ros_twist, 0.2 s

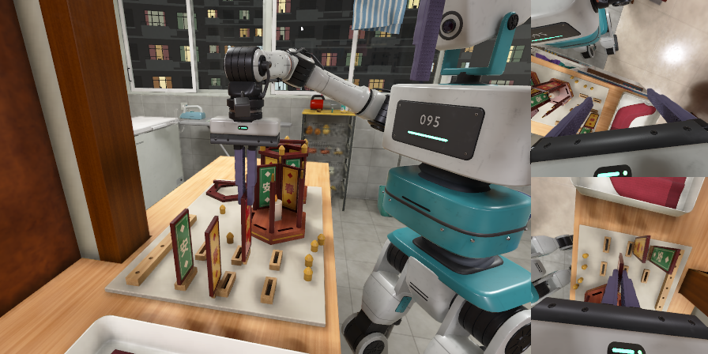R 527 -66 207, 1 0 -100, 90 -43 1, 7. L 330 201 454, 0 0 -100, 0 100 0, 128. Base. Camera 645 440 442, -28 -90 -34, -95 30 1

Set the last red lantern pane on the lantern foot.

right_twist: {linear: {x: 0.033, y: -0.234, z: 0.017}, angular: {x: 0.00, y: 0.02, z: -0.04}}
right_gripper: {position: 0.000}
left_twist: {linear: {x: 0.000, y: 0.000, z: 0.000}, angular: {x: 0.00, y: 0.00, z: 0.00}}
left_gripper: {position: 0.128}
cmd_vel: {linear: {x: 0.000, y: 0.000}, angular: {z: 0.00}}
